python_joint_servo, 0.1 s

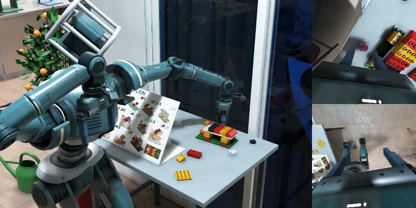R joints 130 54 -84 123 -48 107 -104, 279 -198 436, 0 0 -100, 1 -100 0, 110. L joints 53 84 -86 43 113 -66 -33, 272 747 57, 1 0 -100, 23 -97 0, 50. Torso joints 377. Base. Camera 1009 -970 988, -51 76 -41, 83 55 -3
right.servo_j([2.270, 0.949, -1.463, 2.144, -0.834, 1.875, -1.813])
right.gripper.move(0.110)
left.servo_j([0.933, 1.466, -1.507, 0.749, 1.976, -1.144, -0.582])
left.gripper.move(0.050)
torso.move(0.377)
base.move(0.000, 0.000, 0.000)

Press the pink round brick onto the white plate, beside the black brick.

left.gripper.move(0.047)
